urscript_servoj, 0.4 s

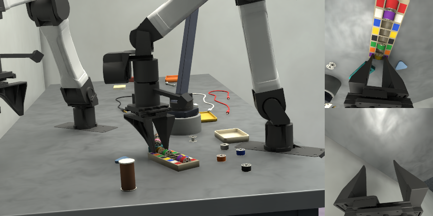R joints 12 24 75 81 90 11, 388 -220 921, 0 0 -100, -2 100 0, 75. L joints 58 9 117 54 90 -56, 232 88 826, 0 -1 -100, 91 -41 0, 30. Camera 1172 770 1137, -80 -57 -19, -57 82 -6
servoj([0.2126, 0.4235, 1.3081, 1.4066, 1.5677, 0.1917]) # right
rq_move(0) # right
servoj([1.0205, 0.1534, 2.0457, 0.9369, 1.5694, -0.9707]) # left
rq_move(154) # left

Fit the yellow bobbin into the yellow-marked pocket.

servoj([1.0191, 0.1535, 2.0457, 0.9372, 1.5709, -0.9712]) # left
rq_move(185) # left
